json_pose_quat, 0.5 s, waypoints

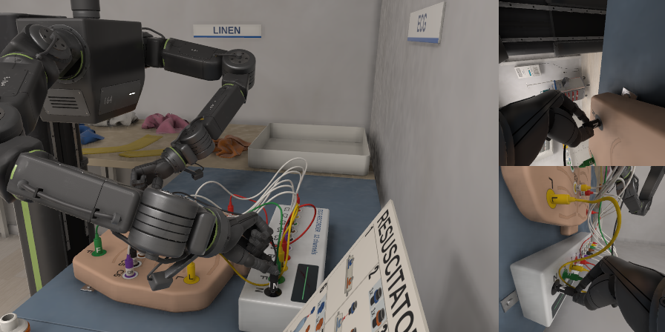R 576 -410 104, 76 15 -63, -16 99 4, 0, tips 11 32 105, 14 45 106, 6 36 54, -8 34 49, -18 33 44. L 238 -169 68, 0 -78 -63, 100 -1 2, 2, tips 15 -29 104, 17 -48 106, 6 -38 52, -9 -36 47, -18 -35 43. Base. Camera 661 -945 431, -20 93 -30, 98 22 0
{"right": {"position": [0.576, -0.410, 0.104], "rotation": [0.427, -0.065, 0.900, 0.054], "gripper": 0.000, "thumb": [0.011, 0.032, 0.105], "index": [0.014, 0.045, 0.106], "middle": [0.006, 0.036, 0.054], "ring": [-0.008, 0.034, 0.049], "little": [-0.018, 0.033, 0.044]}, "left": {"position": [0.238, -0.169, 0.068], "rotation": [0.308, 0.645, 0.633, -0.299], "gripper": 0.002, "thumb": [0.015, -0.029, 0.104], "index": [0.017, -0.048, 0.106], "middle": [0.006, -0.038, 0.052], "ring": [-0.009, -0.036, 0.047], "little": [-0.018, -0.035, 0.043]}, "base": [0.000, 0.000, 0.000]}

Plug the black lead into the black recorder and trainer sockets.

{"right": {"position": [0.578, -0.412, 0.092], "rotation": [0.426, -0.065, 0.901, 0.054], "thumb": [0.014, 0.051, 0.097], "index": [0.017, 0.026, 0.097], "middle": [0.006, 0.038, 0.052], "ring": [-0.009, 0.035, 0.047], "little": [-0.018, 0.035, 0.043]}, "left": {"position": [0.238, -0.169, 0.066], "rotation": [0.307, 0.645, 0.633, -0.299], "gripper": 0.000, "thumb": [0.017, -0.048, 0.097], "index": [0.017, -0.027, 0.097], "ring": [-0.009, -0.036, 0.046]}}
